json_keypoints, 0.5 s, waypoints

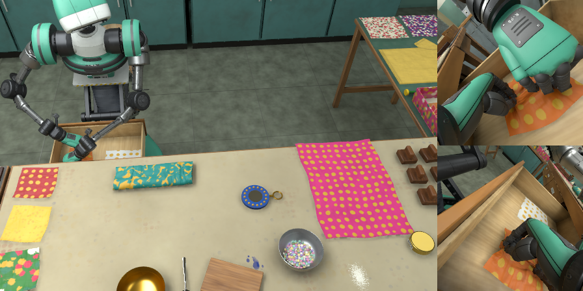R 365 -109 719, 0 1 -100, 0 100 1, 0, tips 15 41 124, 23 49 125, 4 50 125, -13 47 121, -27 49 109. L 478 -120 718, -1 0 -100, 6 100 0, 0, tips 18 -43 123, 23 -54 126, 4 -47 123, -13 -47 121, -28 -50 110. Base. Camera 1759 421 2270, -66 8 -75, 10 99 1
{"right": {"points": [365.2, -109.6, 839.3, 364.6, -118.9, 719.2, 364.6, -98.9, 719.4], "thumb": [14.5, 40.7, 123.7], "index": [23.1, 49.4, 125.4], "middle": [4.3, 50.2, 124.8], "ring": [-13.0, 47.3, 121.2], "little": [-27.3, 48.9, 109.0]}, "left": {"points": [478.5, -120.1, 838.3, 478.3, -110.4, 718.3, 477.0, -130.3, 718.4], "thumb": [18.1, -42.6, 122.8], "index": [22.9, -53.7, 126.2], "middle": [4.2, -46.5, 122.9], "ring": [-12.7, -47.4, 121.4], "little": [-28.0, -49.5, 109.6]}, "base": [0.0, 0.0, 0.000]}

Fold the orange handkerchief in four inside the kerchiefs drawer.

{"right": {"points": [365.7, -113.4, 871.5, 365.2, -122.7, 751.5, 365.1, -102.7, 751.6], "thumb": [18.5, 69.7, 108.7], "index": [18.8, 32.9, 117.4], "middle": [5.0, 42.2, 120.7], "ring": [-13.0, 47.1, 121.1], "little": [-27.2, 48.8, 109.0]}, "left": {"points": [479.3, -122.2, 870.2, 479.1, -112.4, 750.2, 477.9, -132.4, 750.2], "thumb": [18.8, -67.8, 109.9], "index": [19.7, -34.7, 117.8], "middle": [4.5, -43.5, 120.7], "ring": [-12.7, -47.3, 121.4], "little": [-27.8, -50.2, 109.6]}, "base": [0.0, -0.1, 0.000]}
